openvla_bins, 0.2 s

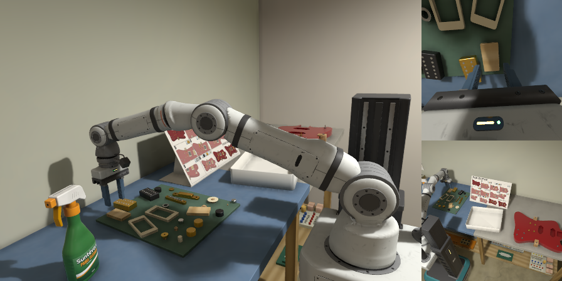R -321 195 962, 6 96 27, -53 26 -81, 46. Base. Camera 501, -5 -96 -26

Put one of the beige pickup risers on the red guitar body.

130 138 130 128 128 128 108 128 128 128
